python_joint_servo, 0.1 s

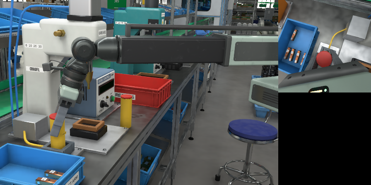R joints -77 310 0 -70 0, 259 894 85, 8 33 -94, 97 -22 0, 45. Torso joints 697. Camera -647 1094 460, 85 -45 -27, -46 -89 4
arm.servo_j([-1.342, 0.310, -0.002, -1.221, -0.003])
arm.gripper.move(0.045)
torso.move(0.697)

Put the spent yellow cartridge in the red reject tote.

arm.servo_j([-1.342, 0.310, -0.002, -1.220, -0.003])
arm.gripper.move(0.035)
torso.move(0.714)
